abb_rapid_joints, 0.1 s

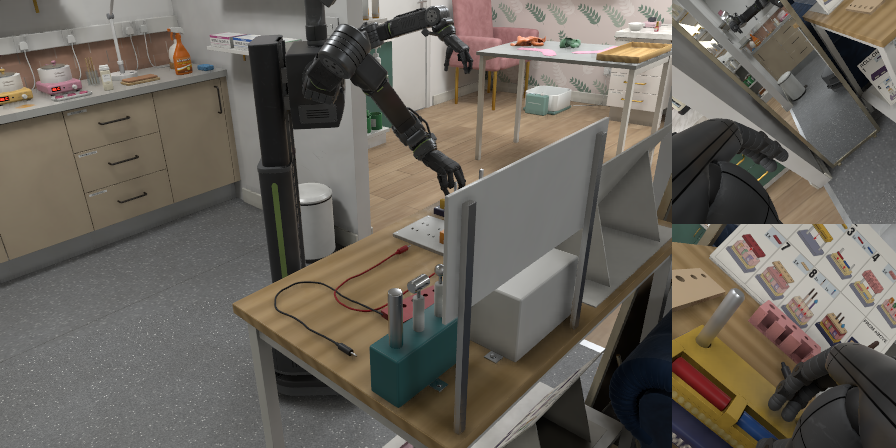R joints -19 120 -20 133 23 -59 132, 406 -446 913, 17 -13 -98, 70 -68 21, 21, tips 13 22 105, 20 56 105, 5 56 105, -8 34 55, -18 33 49. L joints 100 66 -83 103 101 -68 -6, 522 249 1090, 0 0 -100, -72 70 0, 77, tips 13 5 105, 20 -84 106, 5 -84 106, -8 -34 55, -18 -33 50. Torso joints 699. Base. Camera 180 -1822 1495, -5 90 -43, 100 3 -6
T_ROB_R: MoveAbsJ [-19.5,120.2,-20.0,133.1,23.2,-59.2,132.4], vmax, fine, tool0;
T_ROB_R: g_MoveTo 21.2;
T_ROB_R: Set_thumb [12.5,22.3,104.8];
T_ROB_R: Set_index [19.7,55.8,105.2];
T_ROB_R: Set_middle [5.0,56.4,105.0];
T_ROB_R: Set_ring [-8.2,34.2,54.7];
T_ROB_R: Set_little [-17.6,33.2,49.4];
T_ROB_L: MoveAbsJ [99.8,65.6,-82.7,102.8,101.2,-67.8,-5.9], vmax, fine, tool0;
T_ROB_L: g_MoveTo 76.5;
T_ROB_L: Set_thumb [12.7,5.1,104.6];
T_ROB_L: Set_index [20.0,-84.1,105.5];
T_ROB_L: Set_middle [5.2,-84.0,105.7];
T_ROB_L: Set_ring [-8.0,-34.3,55.1];
T_ROB_L: Set_little [-18.2,-33.0,49.8];
Set_torso [699.3];
Set_base [0.0,0.0,0.0];

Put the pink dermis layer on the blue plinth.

T_ROB_R: MoveAbsJ [-13.9,126.1,-22.0,132.6,29.8,-53.5,130.2], vmax, fine, tool0;
T_ROB_R: g_MoveTo 46.0;
T_ROB_R: Set_thumb [12.5,7.0,104.8];
T_ROB_R: Set_index [19.7,71.1,105.2];
T_ROB_R: Set_middle [5.0,71.2,105.0];
T_ROB_R: Set_ring [-8.2,34.2,54.6];
T_ROB_R: Set_little [-17.4,33.3,49.3];
T_ROB_L: MoveAbsJ [99.7,65.7,-82.7,102.8,101.2,-67.7,-5.9], vmax, fine, tool0;
T_ROB_L: g_MoveTo 76.6;
T_ROB_L: Set_thumb [13.0,5.8,104.8];
T_ROB_L: Set_middle [5.2,-84.2,105.7];
T_ROB_L: Set_ring [-8.0,-34.3,55.2];
T_ROB_L: Set_little [-18.2,-33.2,49.4];
Set_base [-0.1,-0.1,0.0];
